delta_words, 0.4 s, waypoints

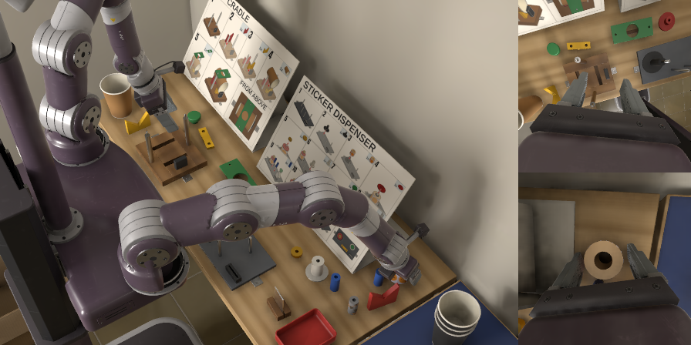R 334 1479 945, 28 90 32, 74 1 -67, 78. L -233 1306 1292, 34 94 5, 13 1 -99, 60. Base. Camera 1504, 0 76 65, 100 1 0

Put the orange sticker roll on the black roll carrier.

R right 1 tipaway 0 close 40 L right 0 B500500500
